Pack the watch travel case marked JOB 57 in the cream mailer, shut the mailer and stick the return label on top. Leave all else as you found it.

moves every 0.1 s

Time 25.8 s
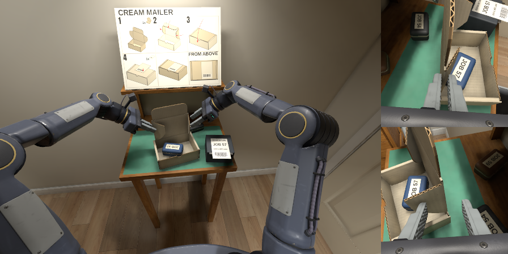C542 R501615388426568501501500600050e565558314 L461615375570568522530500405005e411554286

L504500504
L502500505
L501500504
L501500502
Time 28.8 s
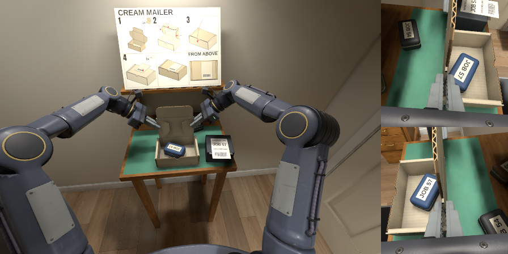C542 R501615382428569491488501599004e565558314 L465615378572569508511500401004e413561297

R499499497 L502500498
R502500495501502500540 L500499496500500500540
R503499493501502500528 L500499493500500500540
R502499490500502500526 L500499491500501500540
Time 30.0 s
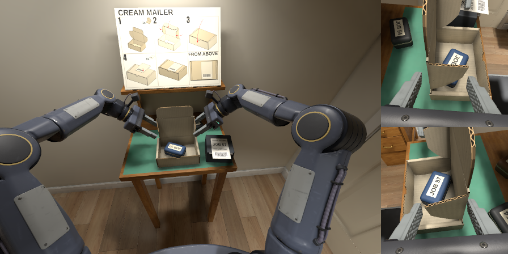C542 R505615376427568494492500600066e570553307 L462615372573569506508501400066e411558292

R527500502 L478500499
R520499501 L483499499
R511499500 L491499498
hold
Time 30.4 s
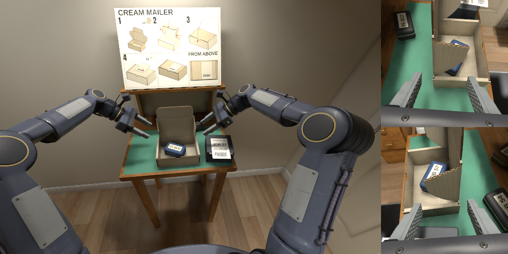C542 R514615377427568495492500600066e573554306 L455615372573569506508501400066e409559291

hold
hold
R500494498504500500500 L498502502500500499497
R502487497510500500495 L496504506500500498482
R504475495518501500500 L494508510500500497500
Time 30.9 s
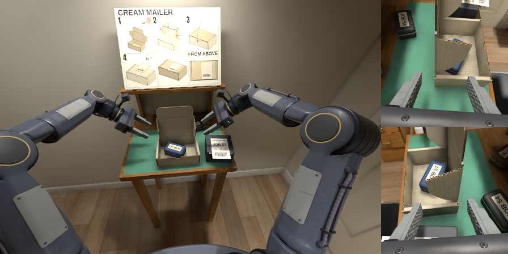C542 R514613377427568499492494600066e574552303 L454616373573568506508500400066e409560292

R505467494524502500490 L495511513500500496467
R502461495528503500500 L500513514500500495500
R498460498530502500496 L507513514501499495478
R491459502530502500500 L514514513501499495500
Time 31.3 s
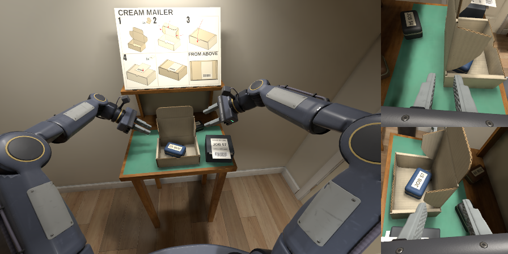C542 R515598375427563526495457590052e577543286 L454621379578563507508500400019e408567299

R485460505530502501495 L519514511501499495488
R478462507531502501500 L522514511500500495500
R475466507531502501496 L522513510500500496495
R473477507528502501500 L519511507500501497500
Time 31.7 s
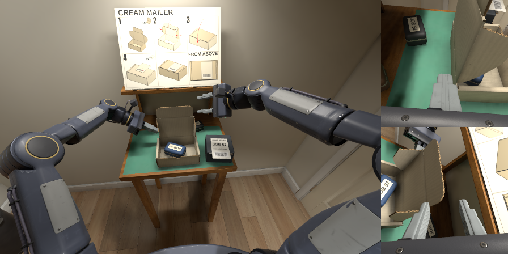C542 R507583378427545552498423564043e578540276 L462627385582557507509500400000e409573305

R471485506526502501500 L518510503501503498500
R477493504519502500500e510507512 L513508501
R489497501510502500500e513508511 L507504500500501499500
Re512507508 L502500499
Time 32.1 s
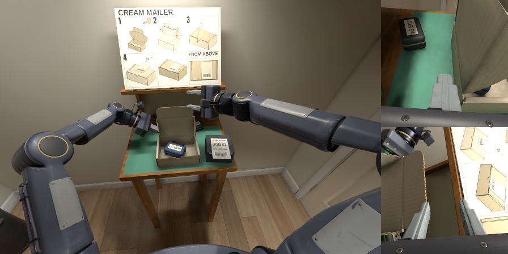C542 R498579380429529564500409541043e581542278 L467631386583556505506500400000e411576308

Re510506507
Re509506507
Re509507507
hold
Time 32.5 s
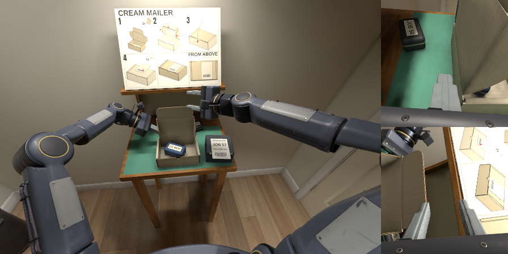C542 R498580380429528564501409541043e585545281 L467631386583555505506500400000e411576308

R492500501506500500496e512513515 L503501499500502500500
R476499504517501500500e524531540 L510506498500504500500
R465499507526502500491e527550563 L516510497500506500500
R460496506531502501500e517561574 L516509496500506500500
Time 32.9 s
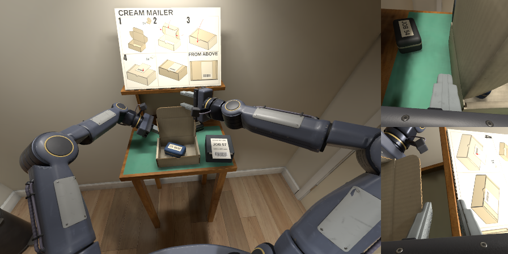C542 R490580382430515570501402522034e592556295 L471633385583555501501500400000e412578310

R461495504530502501496e501560569 L510506495
R464495502527502501500e489554558 L506503493
R471497501521502501500e485542543 L503501492501501500500
R483498500513501501500e488527526 L501499493
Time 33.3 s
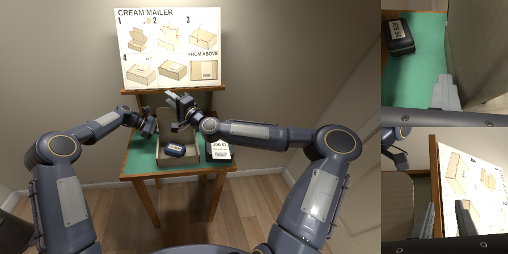C542 R476578383432487572502401485030e590576317 L474635383583555498498500400000e413578310

R493499499506501500500e494513512 L501499496
R498500499e498506505
Re499502502
hold
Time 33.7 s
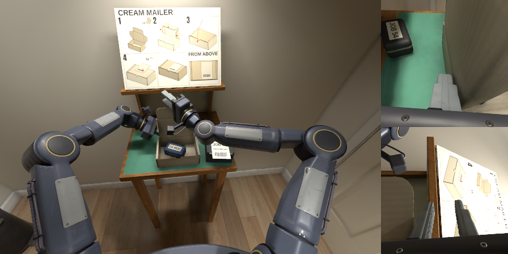C542 R474578384432483572502402479030e588580321 L474635383583555498497500400000e413578310

hold
R500502499500499500500
R500504500
R501507501
